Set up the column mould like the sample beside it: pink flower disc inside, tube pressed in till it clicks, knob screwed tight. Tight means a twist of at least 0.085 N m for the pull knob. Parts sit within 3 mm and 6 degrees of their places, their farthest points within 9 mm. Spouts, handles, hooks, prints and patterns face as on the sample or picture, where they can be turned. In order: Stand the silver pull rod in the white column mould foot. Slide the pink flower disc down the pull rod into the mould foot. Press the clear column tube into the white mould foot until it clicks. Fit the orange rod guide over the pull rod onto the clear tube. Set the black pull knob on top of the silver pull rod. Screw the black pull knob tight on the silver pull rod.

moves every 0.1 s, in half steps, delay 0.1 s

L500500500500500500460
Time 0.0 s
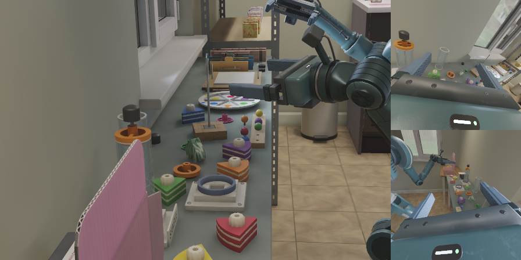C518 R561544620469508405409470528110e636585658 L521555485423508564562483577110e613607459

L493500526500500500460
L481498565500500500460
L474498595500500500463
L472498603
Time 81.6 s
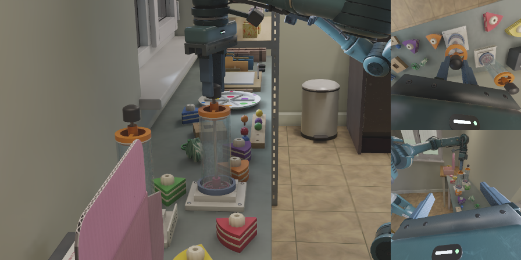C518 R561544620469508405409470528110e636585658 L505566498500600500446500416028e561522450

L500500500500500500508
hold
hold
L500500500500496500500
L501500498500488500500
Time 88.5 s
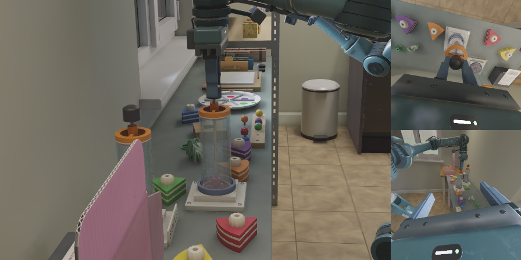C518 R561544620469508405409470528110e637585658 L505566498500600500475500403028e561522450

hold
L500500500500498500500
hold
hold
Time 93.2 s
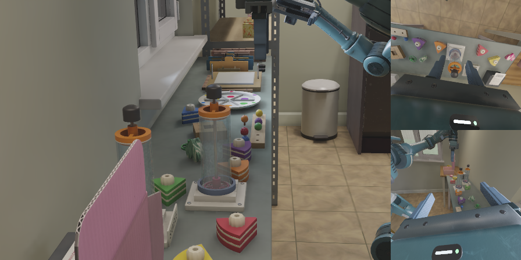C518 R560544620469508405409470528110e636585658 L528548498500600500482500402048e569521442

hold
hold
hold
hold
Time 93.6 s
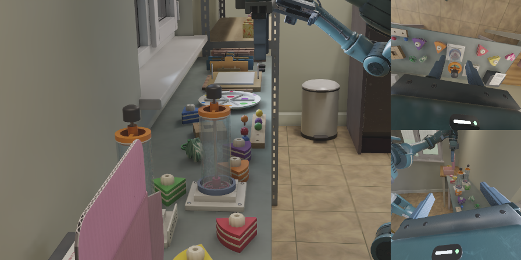C518 R561544620469508405409470528110e636585658 L528548498500600500482500402048e569521442

hold
hold
hold
hold
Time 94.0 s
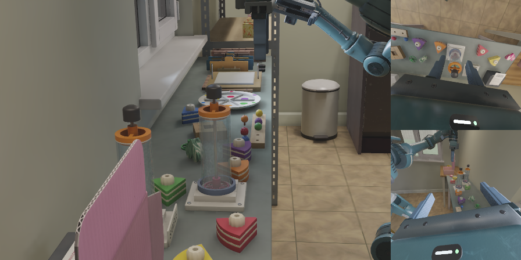C518 R561544620469508405409470528110e636585658 L528548498500600500482500402048e569521442

done
